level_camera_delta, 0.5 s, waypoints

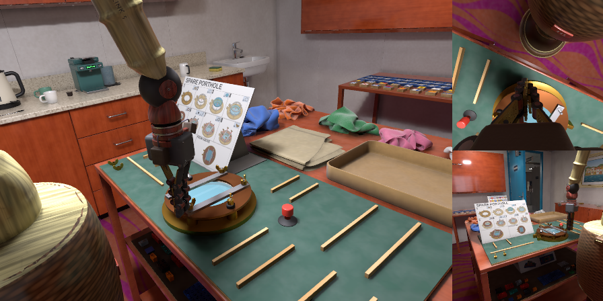R -138 391 598, 0 100 0, -91 0 41, 0. Base. Camera 487, -3 40 92, 100 8 0

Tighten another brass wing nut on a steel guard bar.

R491500543500453500500 B500500500
